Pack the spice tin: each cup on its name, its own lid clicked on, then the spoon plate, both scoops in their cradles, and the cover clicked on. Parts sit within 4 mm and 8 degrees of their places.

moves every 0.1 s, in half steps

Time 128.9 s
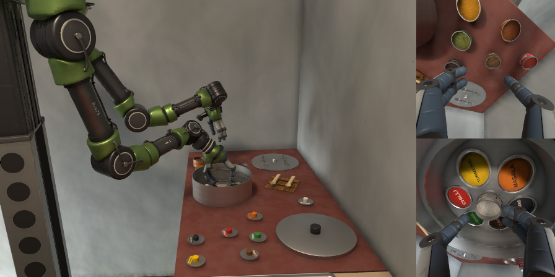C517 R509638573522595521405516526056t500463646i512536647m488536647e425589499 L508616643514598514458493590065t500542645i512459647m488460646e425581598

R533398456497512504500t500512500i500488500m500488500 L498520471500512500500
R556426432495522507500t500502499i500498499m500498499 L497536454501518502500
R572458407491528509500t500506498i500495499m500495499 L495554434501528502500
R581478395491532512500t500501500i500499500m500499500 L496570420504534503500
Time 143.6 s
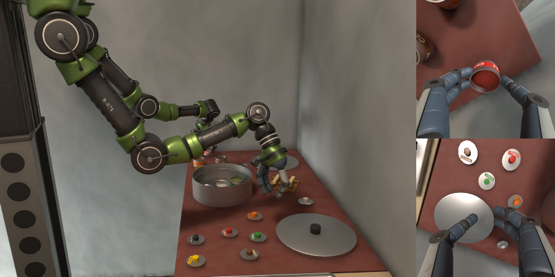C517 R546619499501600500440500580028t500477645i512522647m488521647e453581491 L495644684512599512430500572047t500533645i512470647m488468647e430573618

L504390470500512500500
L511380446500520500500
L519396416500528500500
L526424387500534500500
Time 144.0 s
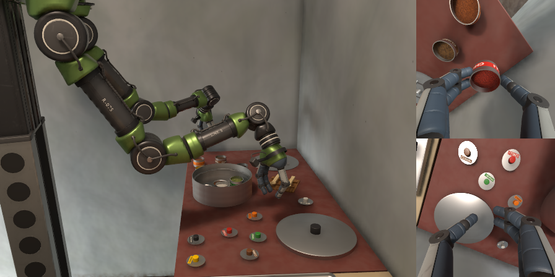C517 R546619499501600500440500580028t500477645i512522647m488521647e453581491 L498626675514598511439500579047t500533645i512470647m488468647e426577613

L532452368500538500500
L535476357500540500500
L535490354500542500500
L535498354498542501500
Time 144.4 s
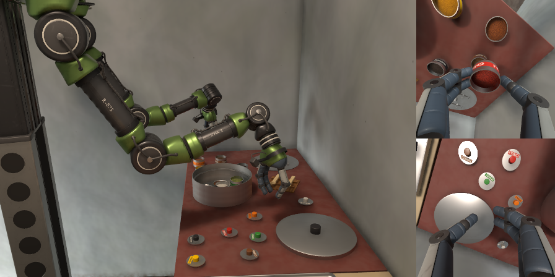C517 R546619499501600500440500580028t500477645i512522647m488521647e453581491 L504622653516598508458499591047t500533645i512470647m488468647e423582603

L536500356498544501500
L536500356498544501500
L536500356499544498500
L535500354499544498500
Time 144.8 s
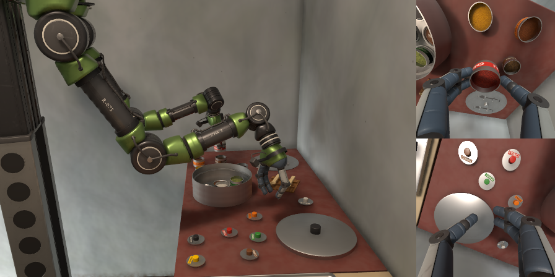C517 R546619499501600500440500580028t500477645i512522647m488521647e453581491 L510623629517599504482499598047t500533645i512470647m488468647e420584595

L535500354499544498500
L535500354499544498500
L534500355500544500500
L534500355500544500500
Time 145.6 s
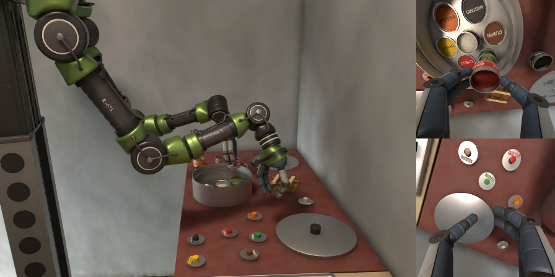C517 R546619499501600500440500580028t500477645i512522647m488521647e453581491 L522623582516599495530499595047t500533645i512470647m488468647e423583581

L527498384499534498500
L520498413499524498500
L511498446499514498500
L505498472
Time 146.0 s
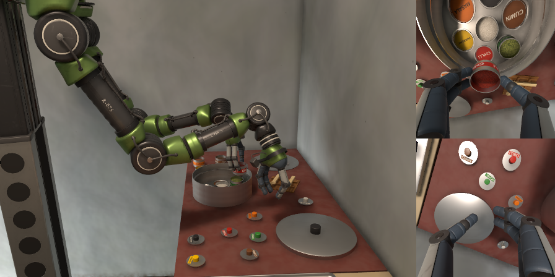C517 R546619499501600501440500580028t500477645i512522647m488521647e453581491 L526623568516598493543499590047t500533645i512470647m488468647e426581576

hold
L499498498498502501500
hold
hold
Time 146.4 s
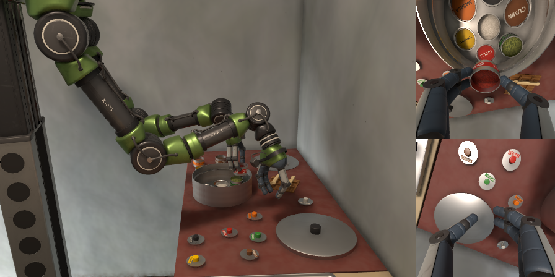C517 R546619499501600501440500580028t500477645i512522647m488521647e453581491 L526623567516598492544500590047t500533645i512470647m488468647e426581575

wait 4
L497498504
hold
hold
L497498502
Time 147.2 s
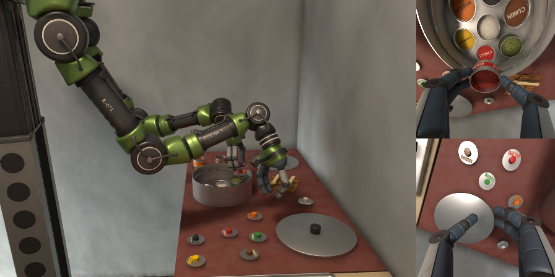C517 R546619499501600501440500580028t500477645i512522647m488521647e453581491 L526623567516598492544500590047t500533645i512470647m488468647e426581576

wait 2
L496508500
L494522501
L492548502
L492570502
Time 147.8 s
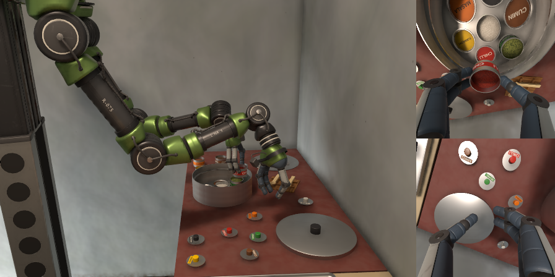C517 R546619499501600501440500580028t500477645i512522647m488521647e453581491 L526626567516598492544500590047t500533645i512470647m488468647e425581576

L494586501
L496588500
L497576499
L497558499t500492498i500506499m500508499
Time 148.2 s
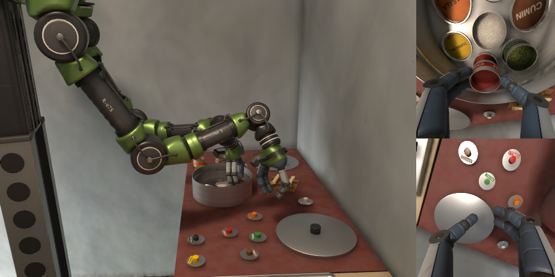C517 R546619499501600501440500580028t500477645i512522647m488521647e453581491 L525640567515599492544500590047t500533645i512470647m488468647e425582576

L498540501t500497500i500502500m500503500
L498528501t500501500i500499500m500499500
L498518501t500502500i500498500m500498500
Lt500503500i500497500m500497500
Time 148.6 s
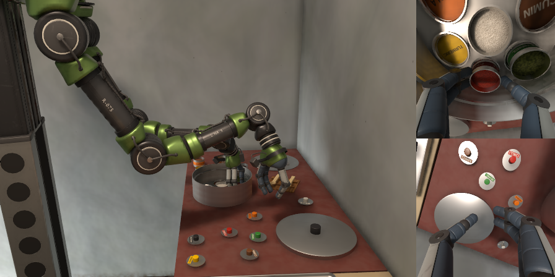C517 R546619499501600501440500580028t500477645i512522647m488521647e453581491 L525647567515599492544500590050t500535645i512468647m488467647e425582576

Lt500504500i500496500m500496500
Lt500503500
Li500497500
hold
L497490502
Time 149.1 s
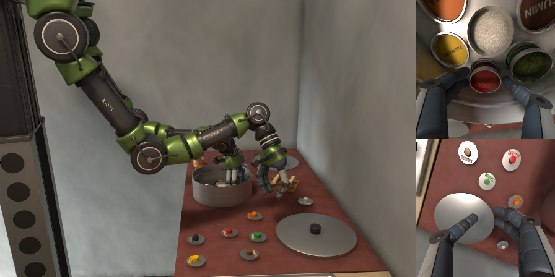C517 R546619499501600501440500580028t500477645i512522647m488521647e453581491 L525647567516598492544500590057t500538645i512464647m488463647e425582576

L497478502
L497450504t500504500i500496500m500496500
L497420506503502501500
L494400526504502503500t500503500
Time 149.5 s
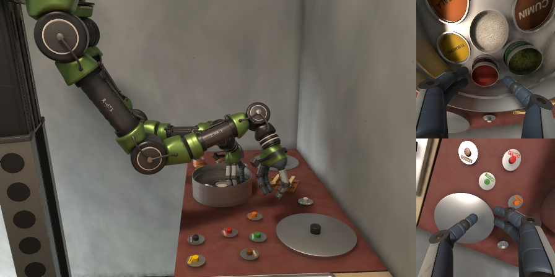C517 R546619499501600501440500580028t500477645i512522647m488521647e453581491 L525641568516598493544500590063t500541645i512461647m488461647e424582576

L488400557506502506500
L484422594507498508500
L479454622508494510500
L477480639509490509500
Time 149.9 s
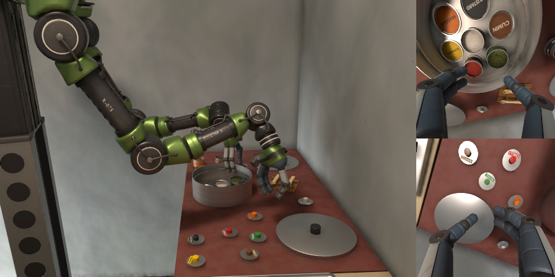C517 R546619499501600501440500580028t500477645i512522647m488521647e453581491 L523627580512599496544498590065t500541645i512460647m488460647e424583580

L475494644509488509500
L476496646509488509500
L474498645508488510500
L474498645508488510500
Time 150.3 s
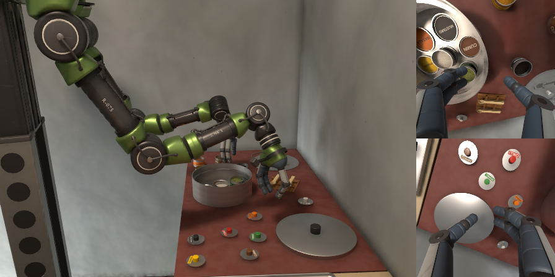C517 R546619499501600501440500580028t500477645i512522647m488521647e453581491 L520626604507600501538496592065t500541645i512460647m488460647e423583587

L474498645509486509500
L476498646509486509500
L476498646509488509500
L476502646508488510500
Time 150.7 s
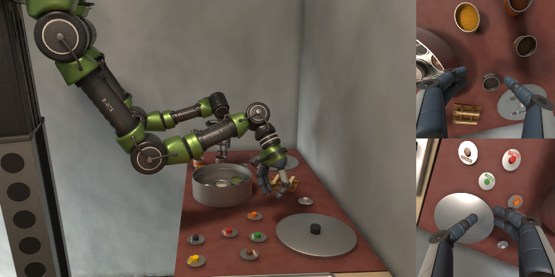C517 R546619499501600501440500580028t500477645i512522647m488521647e453581491 L516626627502600506532494595065t500541645i512460647m488460647e424582594

L475508644508490510500
L476526630508490510500
L482552606507494508500
L486568574506498506500
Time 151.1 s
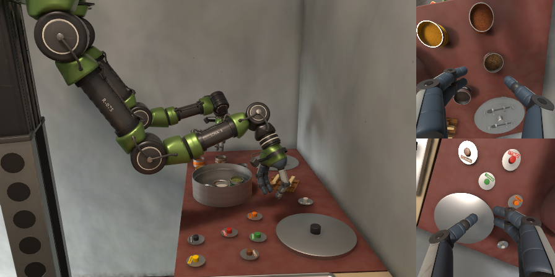C517 R546619499501600501440500580028t500477645i512522647m488521647e453581491 L512630649496600509527492596065t500541645i512460647m488460647e427580601

L491566542
L495546516
L496524505
hold
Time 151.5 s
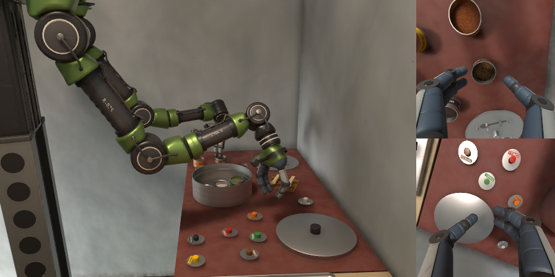C517 R546619499501600500440500580028t500477645i512522647m488521647e453581491 L511639655494599510527492596065t500541645i512460647m488460647e428579603

hold
L499500498
hold
hold
hold
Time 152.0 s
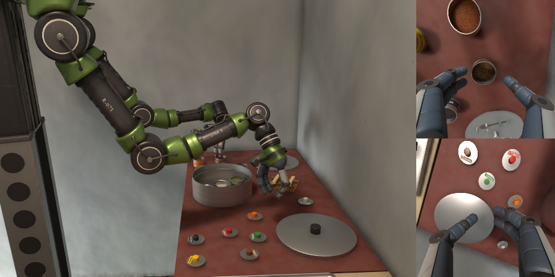C517 R546619499501600500440500580028t500477645i512522647m488521647e453581491 L511640655494599511527491596065t500541645i512460647m488460647e428579603

L497498499
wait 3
L497506499
L499516498501500502500t500496500i500504500m500504500
L500532500t500495500i500505500m500505500
L500542500t500495500i500505500
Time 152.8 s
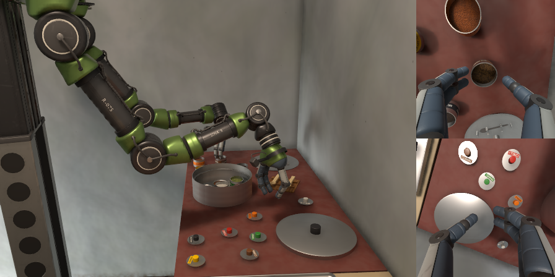C517 R546619499501600500440500580028t500477645i512522647m488521647e453581491 L511643655494599511527491596058t500538645i512463647m488463647e429579603

L500542500t500495500i500505500m500505500
L497534499t500495500i500505500m500505500
Lt500495500i500505500m500505500
L497508499t500495500i500505500m500506500
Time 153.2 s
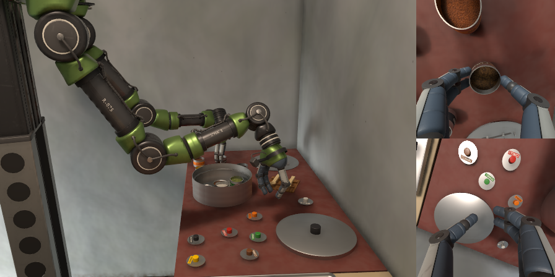C517 R546619499501600500440500580028t500477645i512522647m488521647e453581491 L511648655494599511527491596049t500533645i512468647m488467647e430578604

Lt500498500i500502500m500502500
Lt500494499i500504499m500505499
Lt500490497i500507498m500508498
Lt500488497i500508498
Li500509498m500509498
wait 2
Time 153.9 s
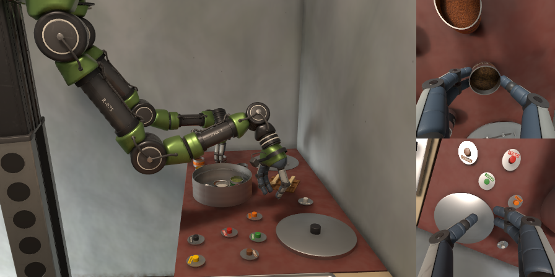C517 R546619499501600500440500580028t500477645i512522647m488521647e453581491 L511649655494599511527491596046t500532645i512469646m488468647e430578604

L497488499
L497472499
L497442495502506499500
L498416488500514500500
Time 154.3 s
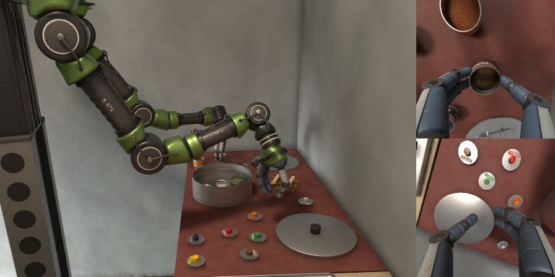C517 R546619499501600500440500580028t500477645i512522647m488521647e453581491 L511644655494599511528491595046t500532645i512469646m488468647e429578603

L497396470500524500500
L496390447500534500500
L494404419500542500500
L493426396500548500500
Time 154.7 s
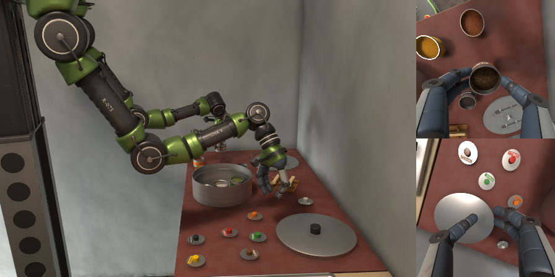C517 R546619499501600500440500580028t500477645i512522647m488521647e453581491 L511627646496599512546491588046t500532645i512469646m488468647e423582599

L492454379500550500500
L491476370500552500500
L491492365500554500500
L490498363498556501500
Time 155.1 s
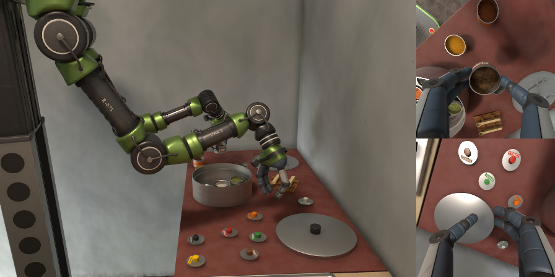C517 R546619499501600500440500580028t500477645i512522647m488521647e453581491 L510623625500599513570490571046t500532645i512469646m488468647e415587592

L491500365498556501500
L491502365498556501500
L491502372500554500500
L492502383499550498500
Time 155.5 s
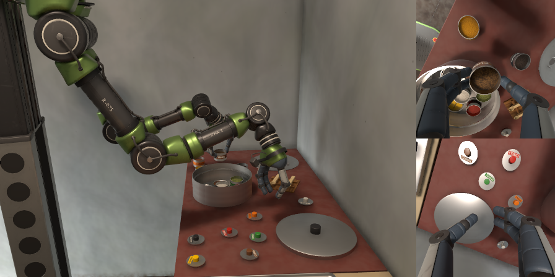C517 R546619499501600500440500580028t500477645i512522647m488521647e453581491 L509624603504599513588491546046t500532645i512469646m488468647e408589587

L493500410497538499500
L495500438498526501500
L497500465498514501500
hold
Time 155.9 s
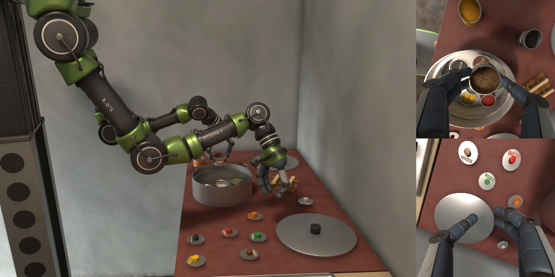C517 R546619499501600501440500580028t500477645i512522647m488521647e453581491 L509624593505599512594491532046t500532645i512469646m488468647e405590585

hold
hold
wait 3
L497508502
L497520504
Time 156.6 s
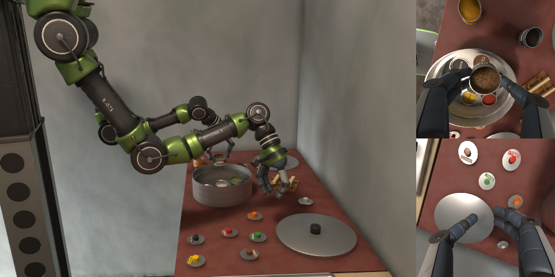C517 R546619499501600501440500580028t500477645i512522647m488521647e453581491 L509624593505599511594491532046t500532645i512469646m488468647e405590585

L496546505498500501500
L497568504
L497586502
L497588502
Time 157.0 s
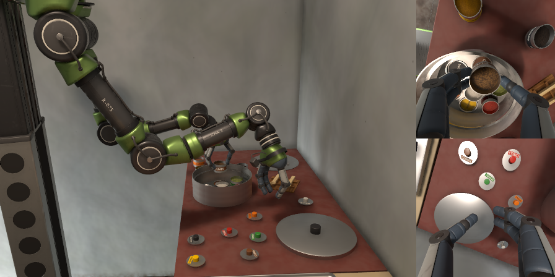C517 R546619499501600501440500580028t500477645i512522647m488521647e453581491 L509634593505599511594492532046t500532645i512469646m488468647e403590586

L496574500
L497558499t500492499i500507499m500507499
L497540499t500497500i500502500m500502500
L497530499t500501500i500499500m500499500
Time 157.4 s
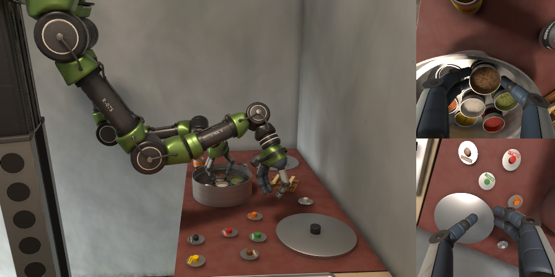C517 R546619499501600501440500580028t500477645i512522647m488521647e453581491 L508645593505599511594492532047t500533645i512468647m488468647e402591586

L498518501t500502500i500498500m500498500
Lt500503500i500497500m500497500
Lt500503500i500496500m500496500
Li500497500m500497500
